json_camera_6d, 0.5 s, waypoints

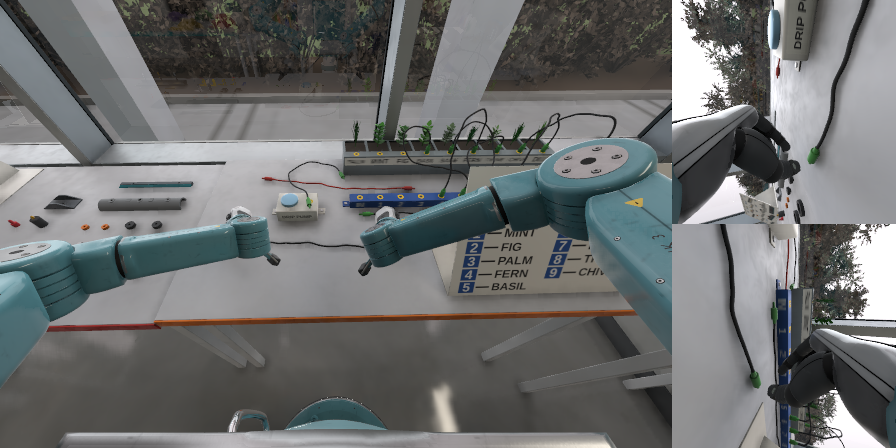R 176 16 645, 66 27 70, -27 -79 56, 10, tips 15 29 124, 15 65 126, 7 43 74. L -288 26 636, -71 41 57, 1 81 -58, 10, tips 15 -29 124, 15 -64 125, 7 -43 74. Base. Head 0 50. Camera 552, 0 -64 -77
{"right": {"position": [0.176, 0.016, 0.645], "rotation": [-0.699, 0.557, 0.448, -0.269, -0.786, 0.557], "gripper": 0.010, "thumb": [0.015, 0.029, 0.124], "index": [0.015, 0.065, 0.126], "middle": [0.007, 0.043, 0.074]}, "left": {"position": [-0.288, 0.026, 0.636], "rotation": [0.707, 0.407, 0.579, 0.007, 0.814, -0.581], "gripper": 0.010, "thumb": [0.015, -0.029, 0.124], "index": [0.015, -0.064, 0.125], "middle": [0.007, -0.043, 0.074]}, "base": [0.000, 0.000, 0.000], "head": [0.000, 0.871]}

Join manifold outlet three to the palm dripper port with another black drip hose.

{"right": {"position": [0.179, 0.032, 0.660], "rotation": [-0.699, 0.557, 0.448, -0.269, -0.786, 0.557], "gripper": 0.011, "thumb": [0.015, 0.028, 0.124], "index": [0.015, 0.065, 0.125], "middle": [0.006, 0.043, 0.073]}, "left": {"position": [-0.288, 0.039, 0.642], "rotation": [0.709, 0.437, 0.554, -0.049, 0.814, -0.579], "gripper": 0.009, "thumb": [0.015, -0.029, 0.125], "index": [0.015, -0.065, 0.126], "middle": [0.007, -0.043, 0.075]}, "base": [0.000, 0.000, 0.000], "head": [0.000, 0.871]}
